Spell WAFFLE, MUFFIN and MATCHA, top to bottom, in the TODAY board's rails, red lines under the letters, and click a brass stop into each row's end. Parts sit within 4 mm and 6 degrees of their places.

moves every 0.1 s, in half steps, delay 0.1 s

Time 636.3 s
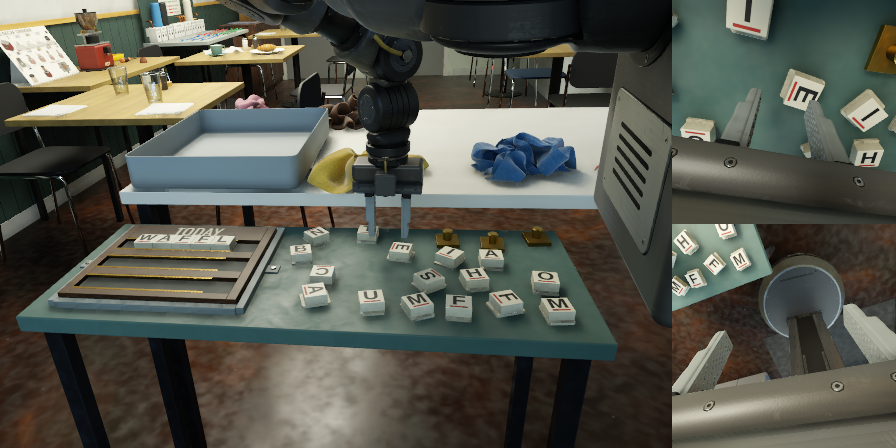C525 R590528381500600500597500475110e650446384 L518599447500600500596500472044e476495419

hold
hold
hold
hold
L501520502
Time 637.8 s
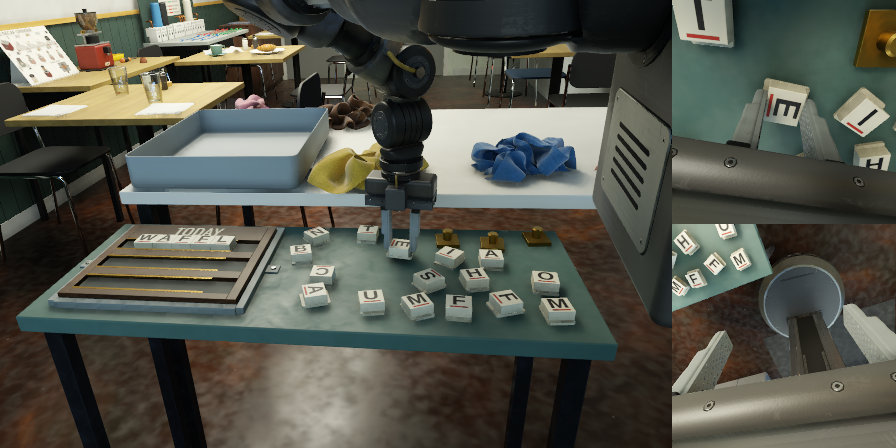C525 R590528382500600500597500475110e651446384 L519602447500600500595500468033e478498420

L445446503501460497500
L409470508499434496500e431482455
L384488513498414494500e422498444
L367500514500400493500e418512435
L361500516502396492500e422516430
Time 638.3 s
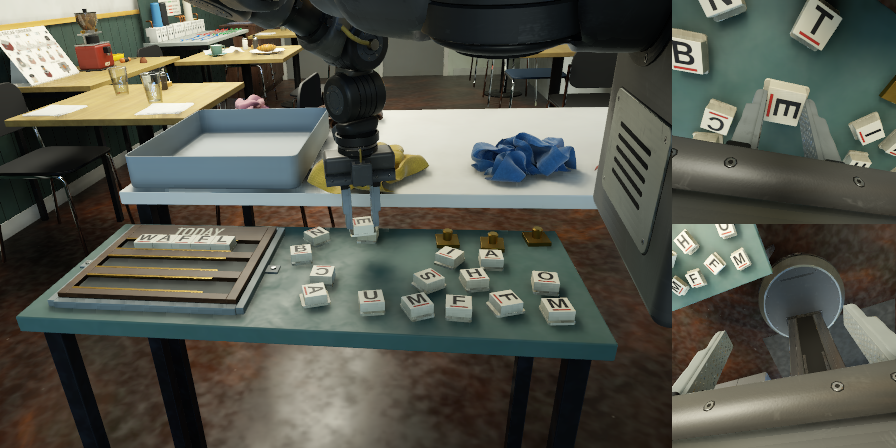C525 R590528381500600500597500475110e651446384 L500593449503600501599496516033e464493411

L361500516503394493500e431512436
L361500516504396495500e442512442
L361504516505396497500e456512448
L366508515506400498500
L389512514506418498500
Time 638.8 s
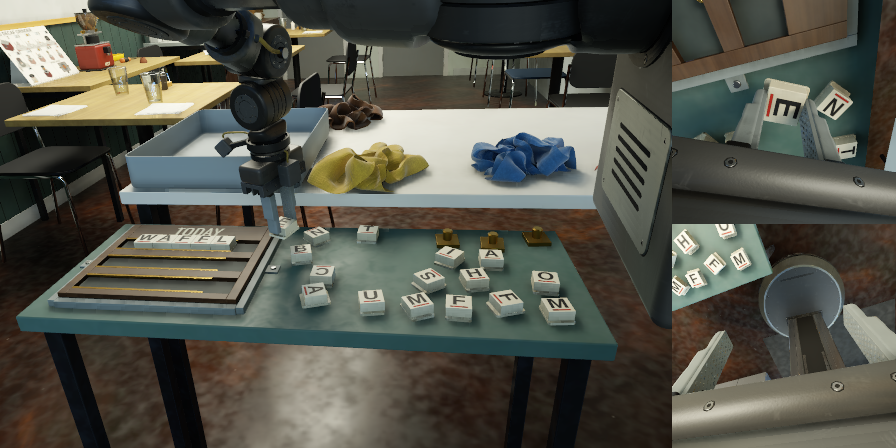C525 R590528381500600500597500475110e651446384 L463594453505599509541490591033e447497394

L417516509504440499500
L456512506503468501500
hold
L500498500501498502500
hold
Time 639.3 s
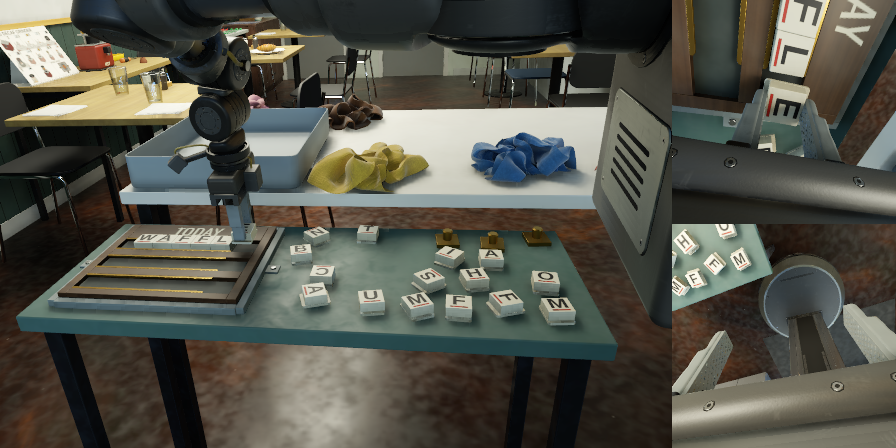C525 R590528382500600500597500475110e651446384 L451596454502599512514488598033e445499392

hold
L500512500
L500524500
L500524500
L502516499
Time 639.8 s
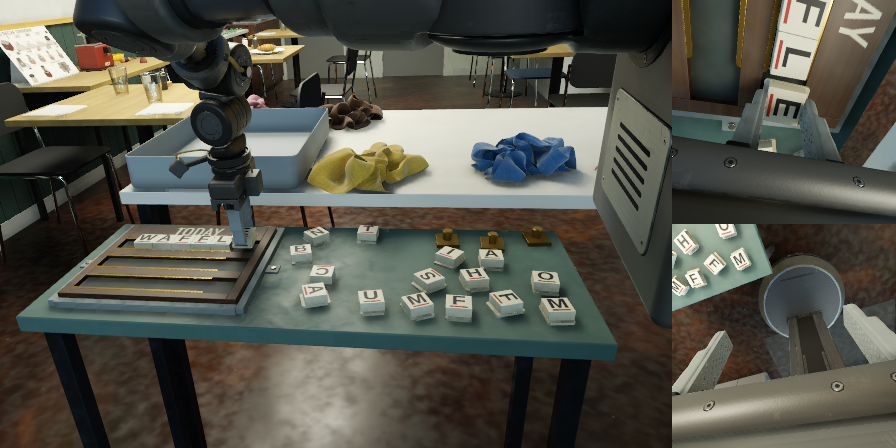C525 R590528381500600500597500475110e651446384 L451599454502599512514488598033e445500392

L501506497
L500504493498500501500
L499506496489500502500
L502510499482500502500
L500512500481500503500
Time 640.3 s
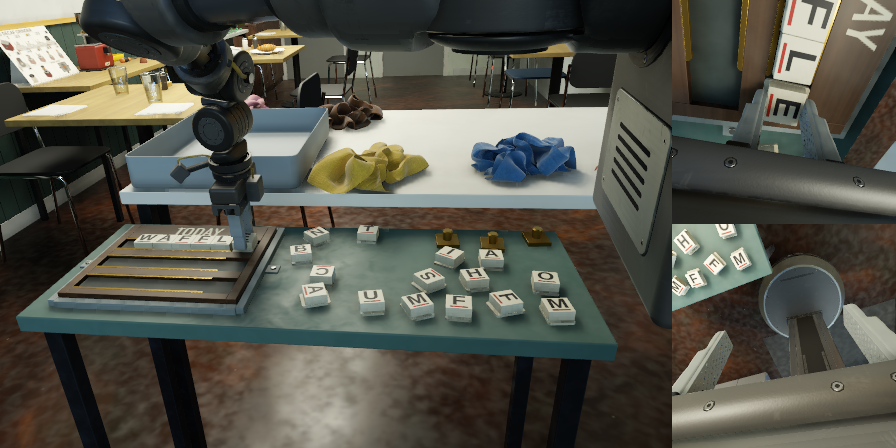C525 R590528381500600500597500475110e651446384 L451601454501600508515492599033e446501394

L495508503487500502500
L477502506494500502500
L461500507
L451500506
L454500507
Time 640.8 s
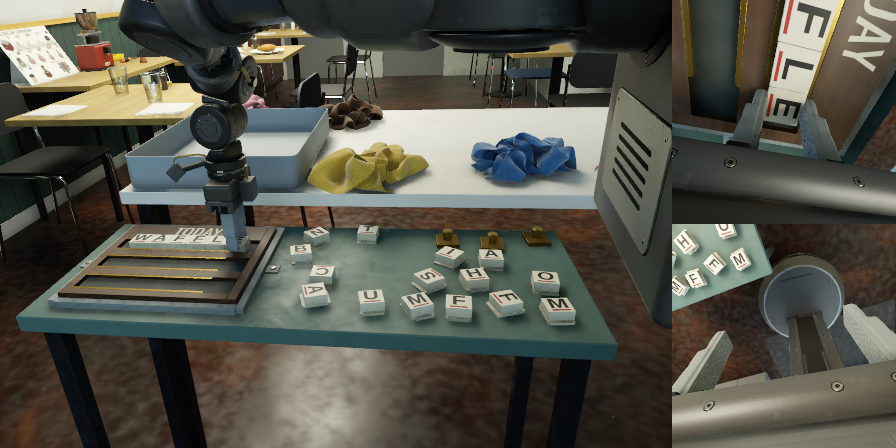C525 R590528381500600500597500475110e651446384 L447602455500600500514500599033e453502401

L470500506
hold
hold
hold
L500500500500500500511
hold
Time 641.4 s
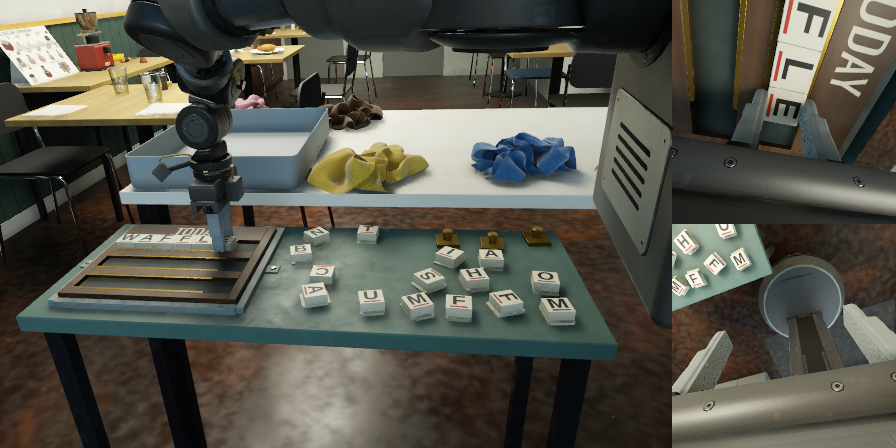C525 R590528381500600500597500475110e651446384 L442602456500600500514500599033e454503402

hold
hold
L502486499
L505464497
L515456490500498500500
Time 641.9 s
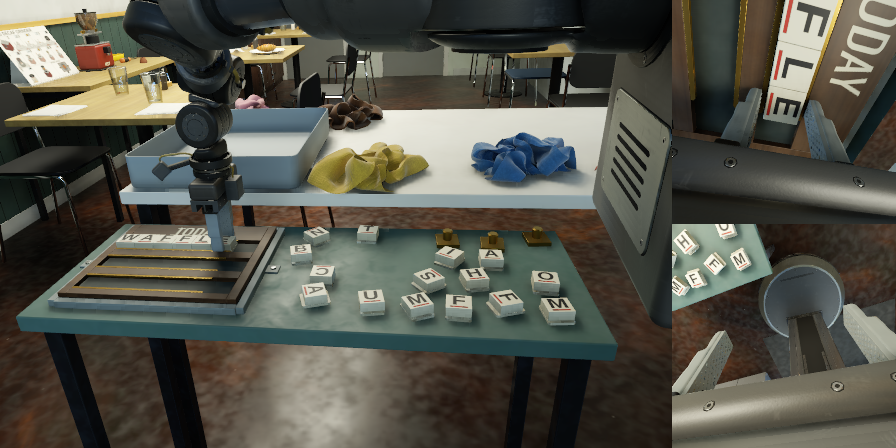C525 R590528382500600500597500475110e651446384 L442601456500600500515500599044e454503402

L535470477500494500500
L560488460500490500500e468478463
L588496444500486500500e465488458
L607498433499484498500e470494462
L615498428499482498500e478498471
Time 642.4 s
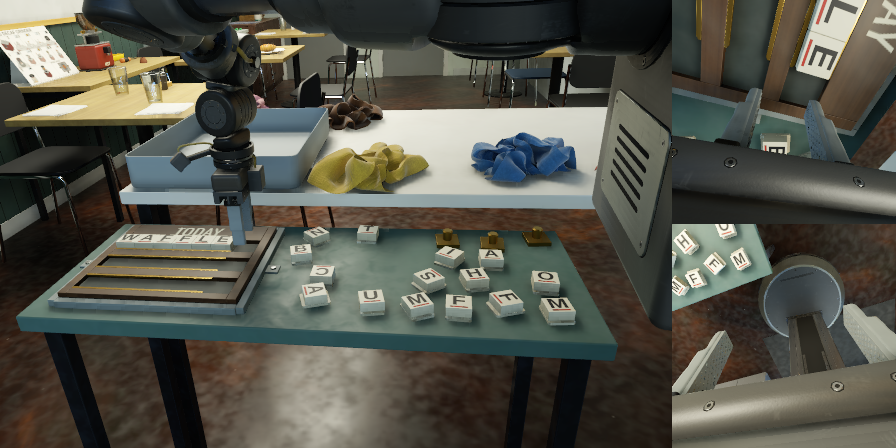C525 R590528382500600500597500475110e651447384 L455596447500600501507500600044e447498395

L617500427499482498500
L618500424499482498500
L618502424499482498500
L619502426499482498500
L620500424499482498500e532504541
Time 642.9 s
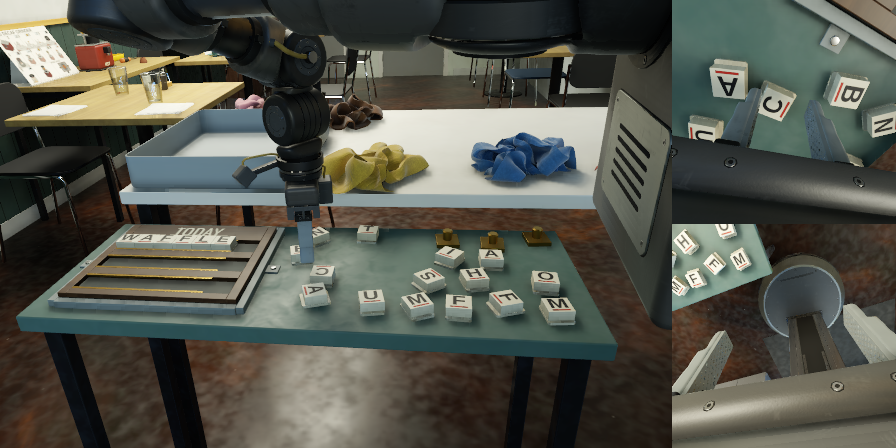C525 R590528381500600500597500475110e651447384 L483596429500600501492499600044e444498391

L619500426497482499500e544502555
L617502427497482499500e559506567
L615508428497482499500e574514575
L601516435499484498500
L581522448499488498500
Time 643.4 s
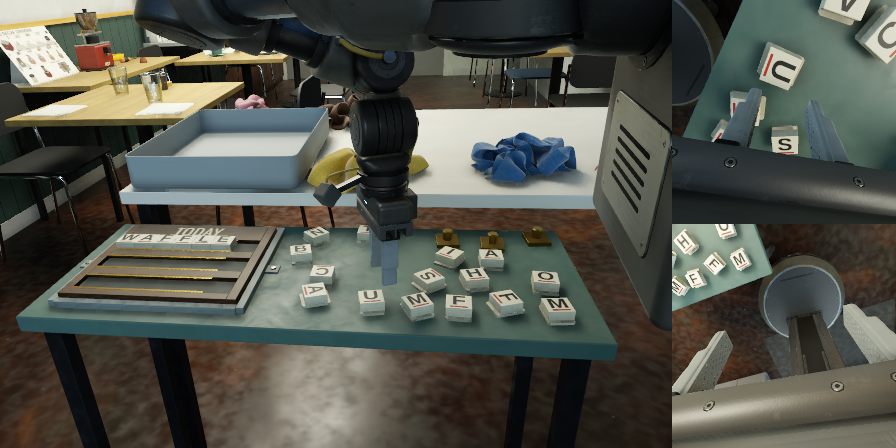C525 R590528381500600500597500475110e651447384 L512596411500600500477500597044e456500405

L553522464499492498500
hold
L507504496500498500500
hold
hold
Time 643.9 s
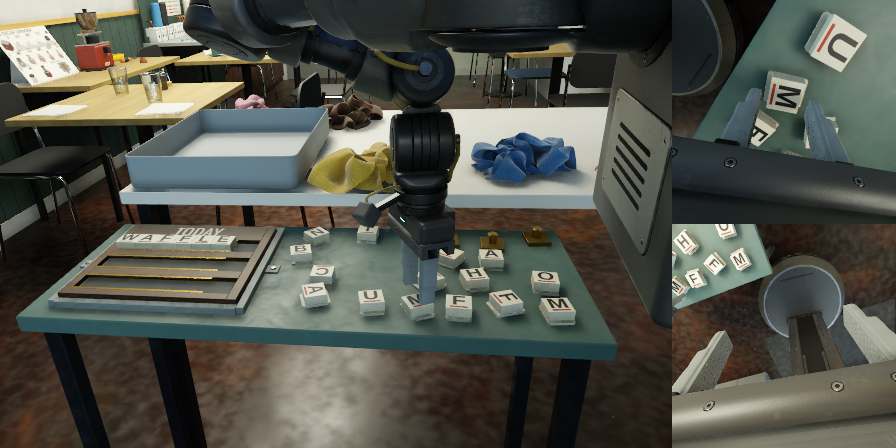C525 R590528381500600500597500475110e651446384 L521600405500600500472500596044e467504413

L498518501
L498536501
L498534501
L500518500500500500460
L500504500500500500460
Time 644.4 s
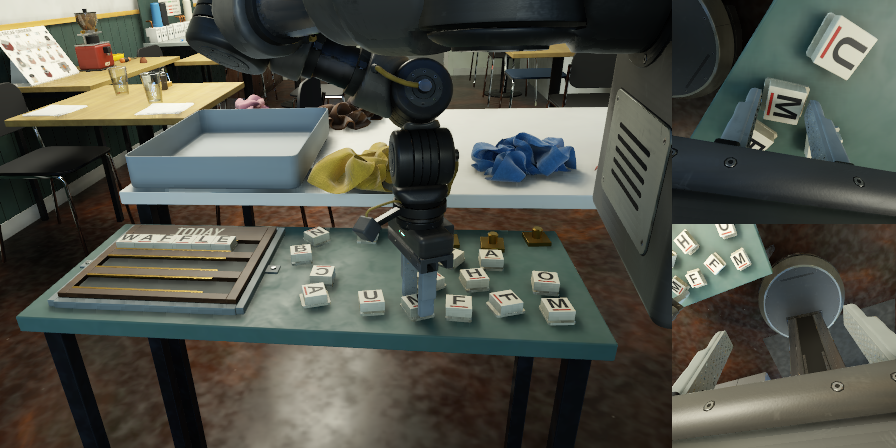C525 R590528382500600500597500475110e651446384 L521605406500600500472500596044e467508413

L500500500500500500460
L500498500500500500460
L500498500500500500490
L500500500500500500490
L500496500500500500490
L498470501
